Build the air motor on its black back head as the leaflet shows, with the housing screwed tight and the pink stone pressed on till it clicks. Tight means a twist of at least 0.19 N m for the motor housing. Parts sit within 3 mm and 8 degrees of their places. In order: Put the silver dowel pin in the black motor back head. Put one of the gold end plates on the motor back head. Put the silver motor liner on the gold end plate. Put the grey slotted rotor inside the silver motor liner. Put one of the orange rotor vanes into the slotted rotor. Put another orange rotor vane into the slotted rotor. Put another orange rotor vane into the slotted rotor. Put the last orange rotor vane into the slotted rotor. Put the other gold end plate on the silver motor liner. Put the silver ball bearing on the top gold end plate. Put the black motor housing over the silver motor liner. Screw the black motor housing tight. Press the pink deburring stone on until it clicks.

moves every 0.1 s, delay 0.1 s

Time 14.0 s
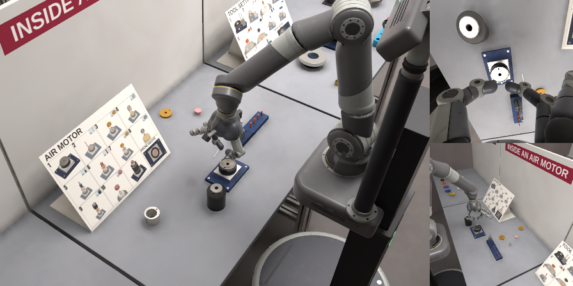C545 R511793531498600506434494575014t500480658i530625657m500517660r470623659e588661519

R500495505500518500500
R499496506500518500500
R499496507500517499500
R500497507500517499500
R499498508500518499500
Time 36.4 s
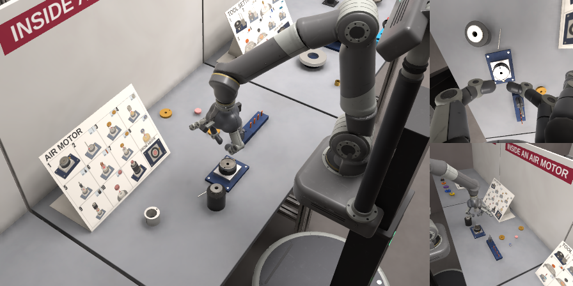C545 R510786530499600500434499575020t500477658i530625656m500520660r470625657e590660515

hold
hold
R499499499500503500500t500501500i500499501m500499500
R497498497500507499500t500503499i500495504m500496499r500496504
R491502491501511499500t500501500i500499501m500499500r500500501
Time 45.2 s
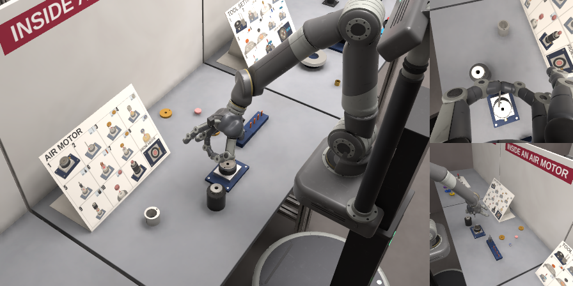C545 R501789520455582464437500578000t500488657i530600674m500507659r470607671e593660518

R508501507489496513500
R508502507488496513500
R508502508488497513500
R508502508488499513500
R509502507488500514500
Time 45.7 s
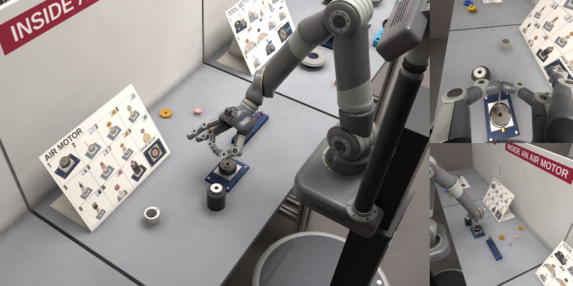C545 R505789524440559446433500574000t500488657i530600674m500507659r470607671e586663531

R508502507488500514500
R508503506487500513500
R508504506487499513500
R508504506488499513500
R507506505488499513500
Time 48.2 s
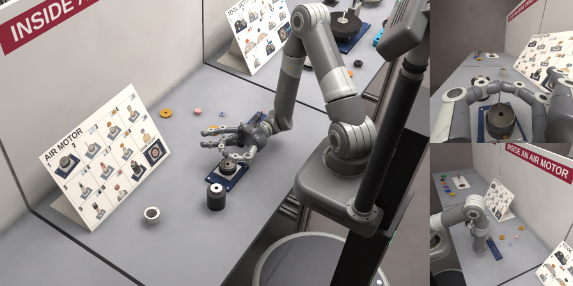C545 R511798530425498434434500575000t500488657i530600674m500507659r470607671e577702586

Rt500503498m500497499
hold
hold
R500502500
R500504500
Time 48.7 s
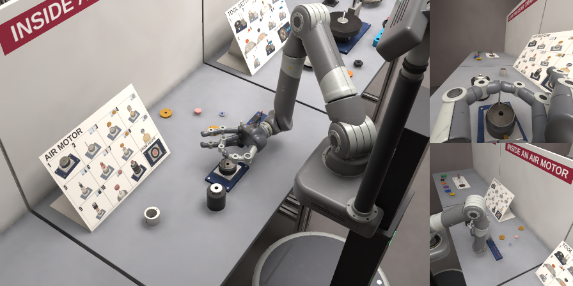C545 R511799530425498434434500575000t500488657i530600674m500507659r470607671e577703587

R500504500
R500503500
hold
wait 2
Rt500502499m500499499r500502499
Rt500500499m500499500r500501500
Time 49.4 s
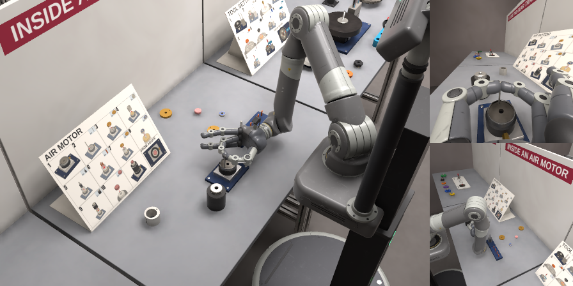C545 R511800530425498434434500575000t500488657i530600674m500507659r470607671e577704587

Rt500498500m500502500
Rt500497500m500503500
Rt500495500m500505500
Rt500491500i500509495m500511500r500507495
Rt500493501i500515491m500510501r500512491
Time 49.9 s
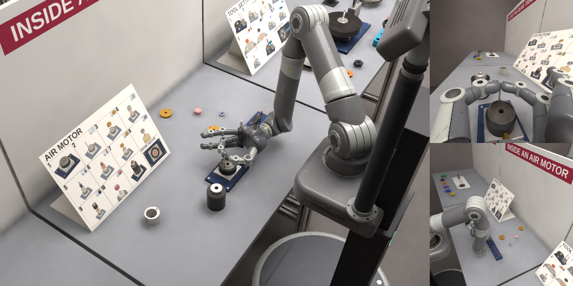C545 R511800530425498434434500575006t500483657i530601673m500512659r470608671e577704587

Ri500516490r500509493
Ri500514490r500505496
Rt500499500i500511491r500510491
Ri500508494m500501500r500512490
Ri500505496r500511491
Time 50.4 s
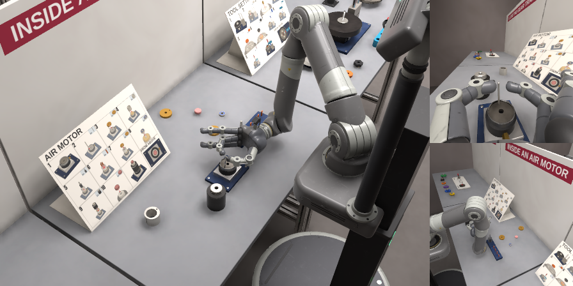C545 R511800530425498434434500575017t500479658i530622659m500519660r470617664e577704587

hold
Rr500505496
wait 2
Rt500499500m500501500
hold
R500499500
hold
R500496500
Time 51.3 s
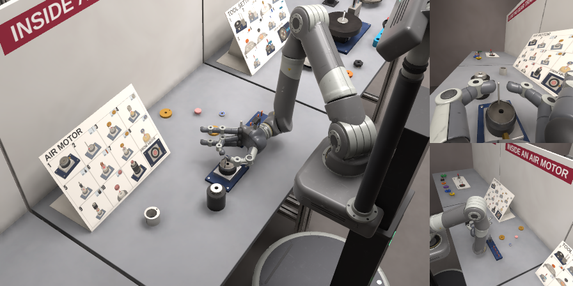C545 R511800530425498434434500575020t500478658i530624657m500520660r470623658e577704587

R500490500
R500486500
R500484500
R500485500501500498500
R500489500504500495500
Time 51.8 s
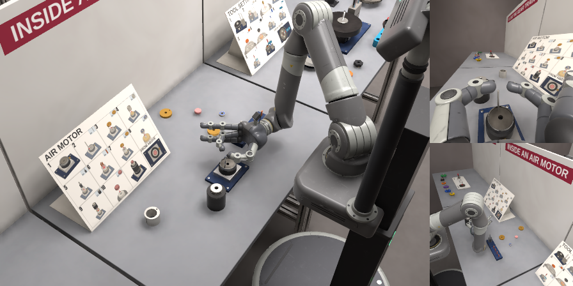C545 R511794531425499434434500575020t500478658i530624657m500520660r470623658e579696582

R500493499507500492500
R500493499510500489500
R500492499512499487500
R500492499512499487500
R499492499512500487500
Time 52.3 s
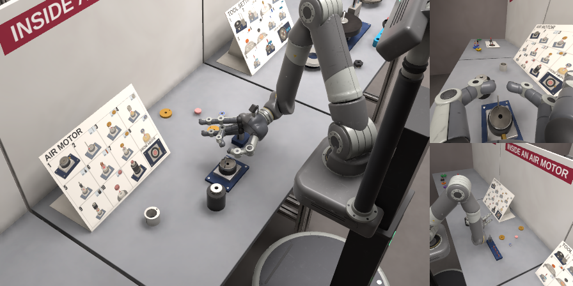C545 R511790530428524435433500574020t500478658i530624657m500520660r470623658e580675558

R499492500512500487500
R500493499512500487500
R500493499512500486500
R499493499513500486500
R498494499513500487500
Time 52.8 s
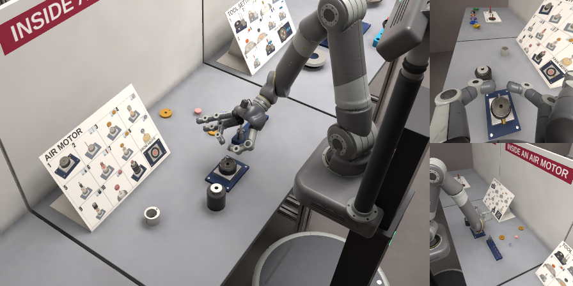C545 R511787530438555444433501575020t500478658i530624657m500520660r470623658e590662531

R499495499512500487500
R499495500512500487500
R499495499512500487500
R498496498512500486500
R498497499513500486500
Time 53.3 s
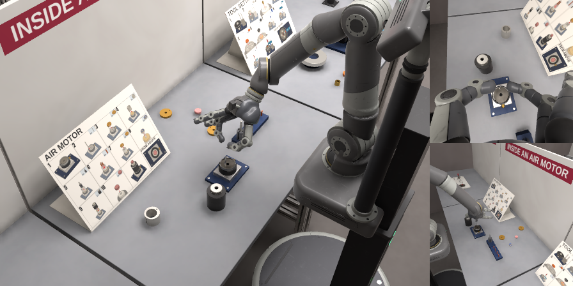C545 R511785530455580460434500575020t500478658i530624657m500520660r470623658e599659516

R498499499513500487500
R499499498512500487500
R498500499512500486500
R498501499512500486500
R498502498512500486500
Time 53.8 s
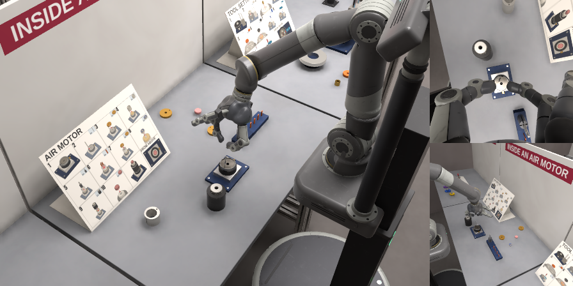C545 R511784530475594478434500575020t500478658i530624657m500520660r470623658e600659513

R499503498511500487500
R499503498510500488500
R499503499508500491500
R500503500506500494500
R501502499503500496500
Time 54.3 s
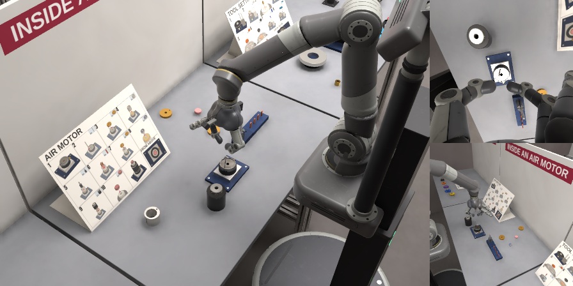C545 R510786530498600498434500575020t500478658i530624657m500520660r470623658e591660516

hold
R500500500
hold
hold
R500496501500497500500t500492500m500508500
R500492503500493500500t500485502m500515502
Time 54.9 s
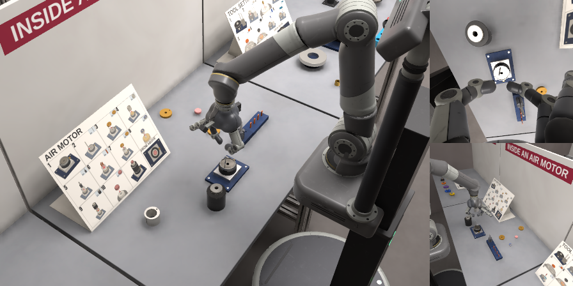C545 R510786530500600500434500575020t500478658i530624657m500520660r470623658e590660517

R499489509500489500500
R498488516500485500500m500509501
R496491526500484500500
R496495533500484500500t500498500
R494501540500483500500
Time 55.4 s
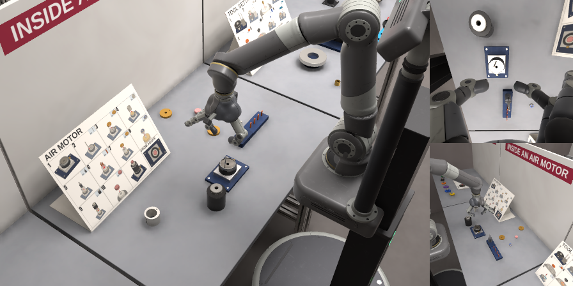C545 R509781539500600500417500555049t500463659i530624657m500535662r470623658e591660518

R494507544500483500500
R494511546500484500500
R493515546501484500500
R493519545501484500500
R494523544501485500500
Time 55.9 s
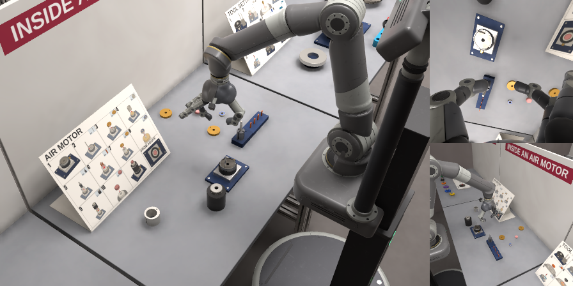C545 R506786563500600499403501526050t500463659i530624657m500536662r470623658e580665531

R495527542501485501500
R495530538501485501500
R495534533501485501500
R495538528500484501500
R497538520500485500500
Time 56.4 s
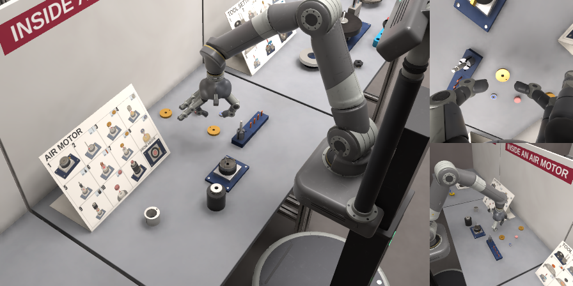C545 R503803584500600499400500496050t500463659i530624657m500536662r470623658e570674549

R498534511501488500500
R499524504501492501500
R500515501501495501500
R500506500
hold
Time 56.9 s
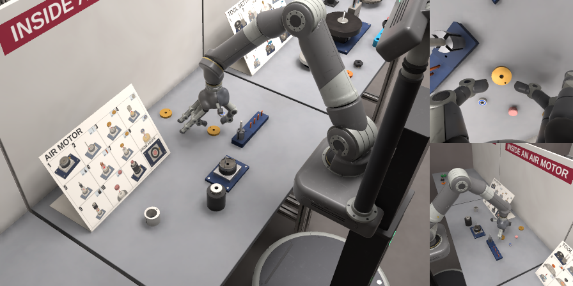C545 R502817589501600500402500479050t500463659i530624657m500536662r470623658e565680555

R500500499
hold
R500501500
R500505500
R500509500
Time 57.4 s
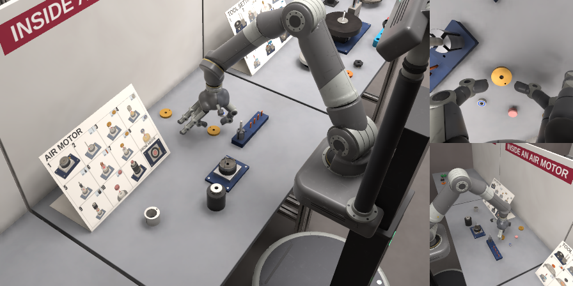C545 R502818589500600500402500479050t500463659i530624657m500536662r470623658e565680555

R500513500
R500513500
R501511500
R501508500
R500504500
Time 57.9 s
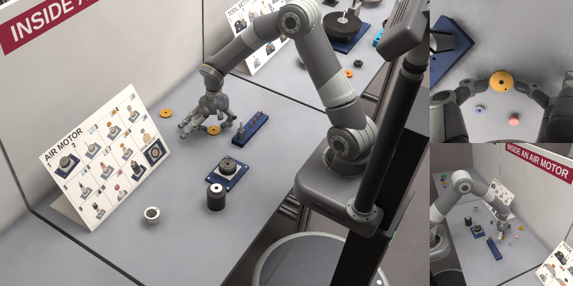C545 R502824589500600500402500479050t500463659i530624657m500536662r470623658e562683558

R500501500
R500500500
hold
Rt500504498m500496498
Rt500505498m500495498
Rt500504499
Rm500495500
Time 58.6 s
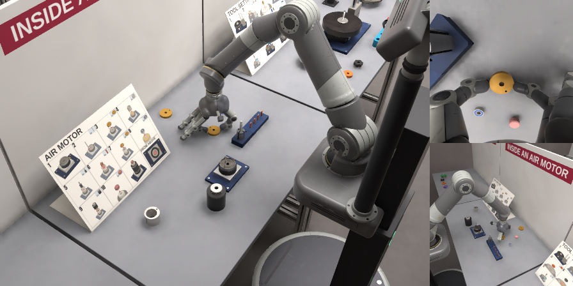C545 R502825589500600500402500479043t500466658i530624657m500532660r470623658e562683558

R500500500500499500500t500506500m500501500
Rt500502500m500499500
Rt500505499i500498502m500495498r500499500
Rt500504498i500495504m500492497r500498502
Rt500505498i500494505r500497503
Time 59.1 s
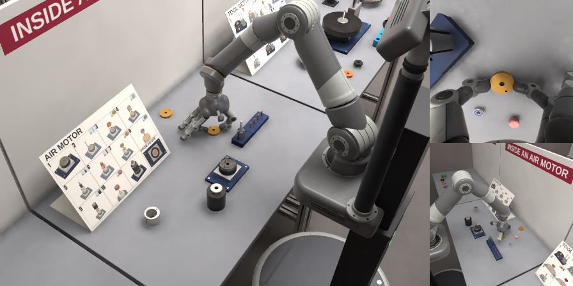C545 R502825589500600500402500478041t500468658i530623659m500532660r470620661e562683558

Ri500494505m500492498r500498502
Rt500506497i500493506m500491497r500497502
Ri500493505m500490497r500496503
hold
R500500500t500507497i500498501m500489496r500499500
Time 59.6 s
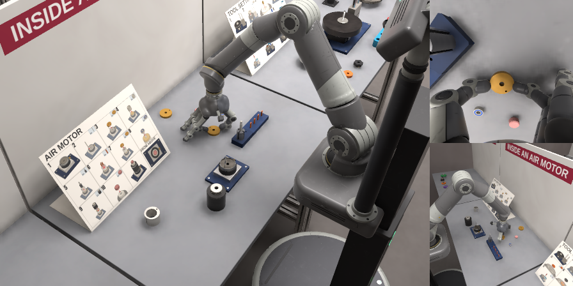C545 R502825589500600500402500478041t500468658i530613667m500532660r470613667e562683558

R500498500t500508497i500496503m500488496
R500494499500498500500i500494504m500487496r500501499
R501487497500489500500t500509496m500486495r500502499
R501479492500480500500
R501471481500474500500t500510496i500496502m500485494r500502498
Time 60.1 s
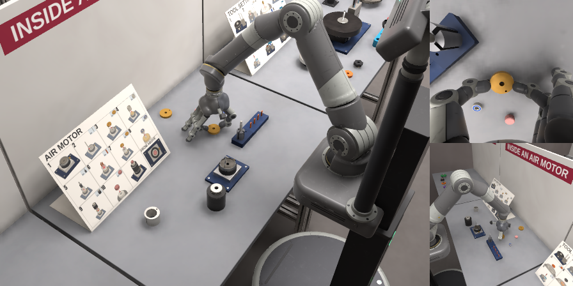C545 R502819587500600500407500463041t500468659i530606671m500532660r470610669e565681556

R500466471500470500500t500511495i500496502m500484493
R501465465500470500500i500495503m500483493r500497502
R502468462500472500500i500494503r500493504
R502471459499474499500
R501472457499474499500
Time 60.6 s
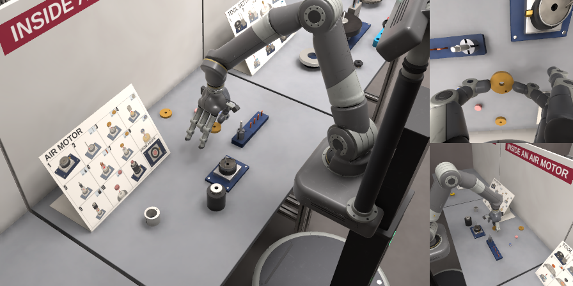C545 R503802568499600500441500419041t500468659i530599675m500532660r470604672e576670544

R501474456499474500500i500496501r500495502
R501476455499474500500i500496501r500495502
R502479454500473499500r500495502
R501482453500471499500r500495502
R501487455499469500500
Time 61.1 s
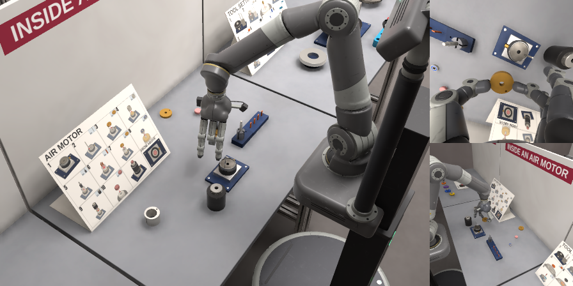C545 R504790546500600501484501401041t500468659i530594676m500532660r470598675e583664533

R502493460499468499500
R501501472499470499500
R499507483499475500500
R500509492499483500500
R501506496499489500500
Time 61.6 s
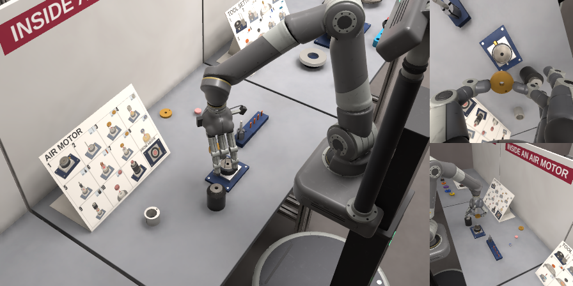C545 R504790529500600500539500408041t500468659i530594676m500532660r470595676e584663529

R500503499
hold
R500500500500500500500
R500499500
R501499501
R507500504
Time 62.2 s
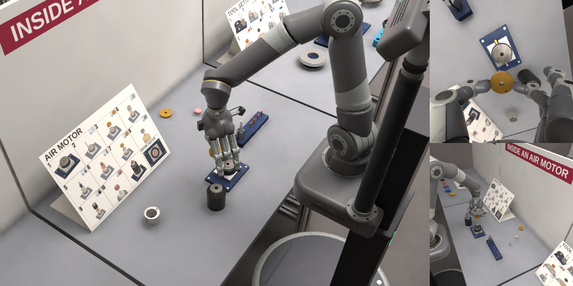C545 R504791529500600499544499410041t500468659i530594676m500532660r470595676e584663529

R514502506500500499500
R520502508
R522502510501499499500
R518502508
R512502505
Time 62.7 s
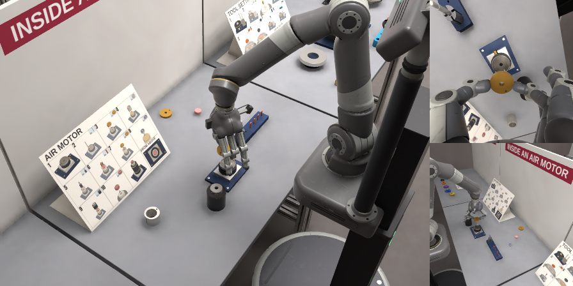C545 R513792533501600500545500411041t500468659i530594676m500532660r470595676e589661525

R506504503
R502507501
R500508500
R499506500
R500504500
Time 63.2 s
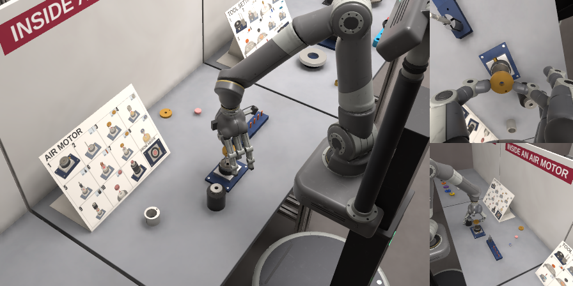C545 R515796534502600500545499411041t500468659i530594676m500532660r470595676e588662526

R500503500
hold
R500500500
hold
hold
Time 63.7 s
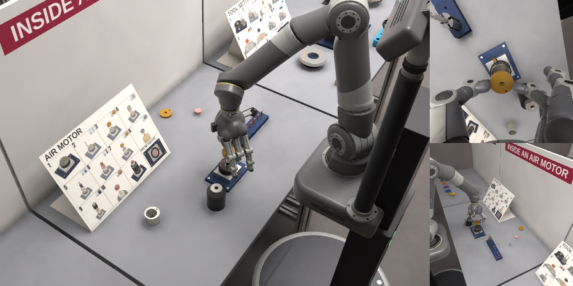C545 R515797534502600500545500410041t500468659i530594676m500532660r470595676e588662527

R499504500
R498509500
R498512500
R498514501
R499516501
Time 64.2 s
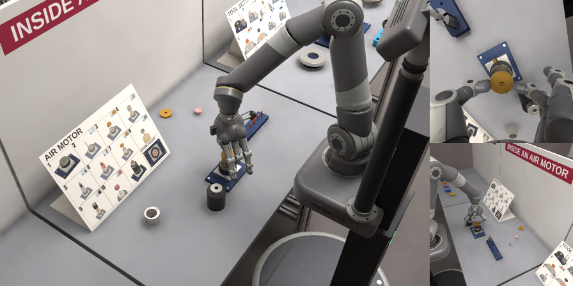C545 R514802534502600500545499410041t500468659i530594676m500532660r470595676e584664532

R500518500
R500514499
R500509500e494504510
R501506500e496503508
R501506500e496503504
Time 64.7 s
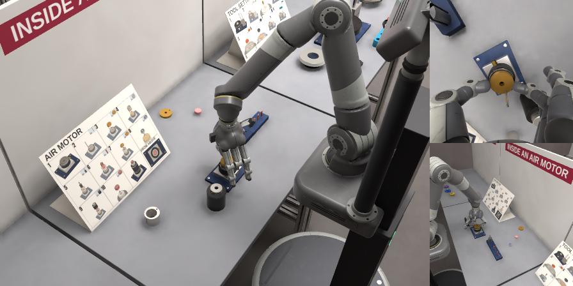C545 R514809534502600500545499410041t500468659i530594676m500532660r470595676e579666537

Re498502501
R500500500
hold
hold
hold
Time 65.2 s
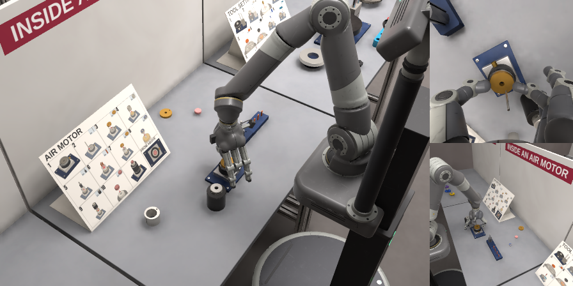C545 R514810534502600500545500411041t500468659i530594676m500532660r470595676e578667538

hold
Rm500484494
Rt500505498m500492498
Rt500499500m500500501
R500499500t500498500m500502500
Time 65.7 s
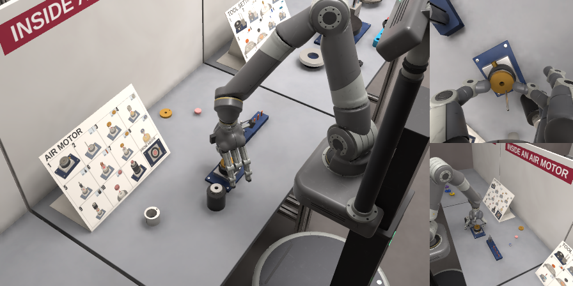C545 R514810534502600500545500411041t500468659i530594676m500532661r470595676e578667538

R500497500t500496500m500503499
R498489498t500494501i500504498m500506502r500504498
R494482494t500494503i500515493m500504503r500515492
R482479484i500522488m500503503r500517491
R469481475t500498502i500519488r500516490
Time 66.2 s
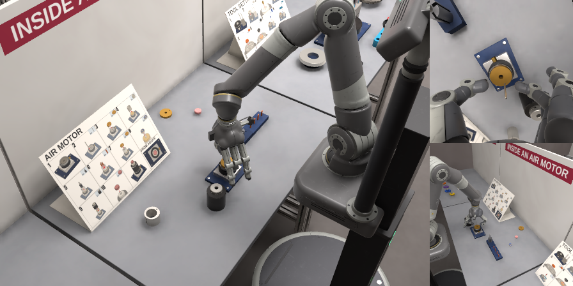C545 R511803531501600500545500410052t500462661i530607670m500537663r470607670e580665534

R461486469i500515489r500514490
R459491467i500510492r500512491
R459496466r500509493
R459499466500500501500i500504497r500505496
R458500466
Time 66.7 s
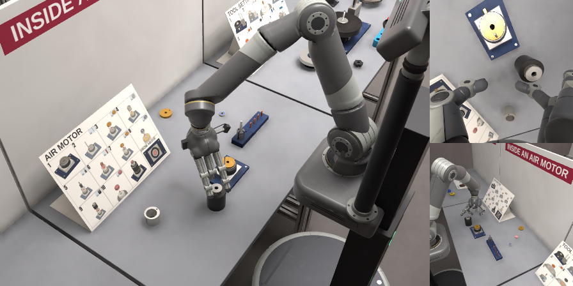C545 R488799513502600501544500410053t500461662i530624658m500537664r470623658e564672535

R459502466
R459505466
R459507466
R459509467499500502500
R461513468
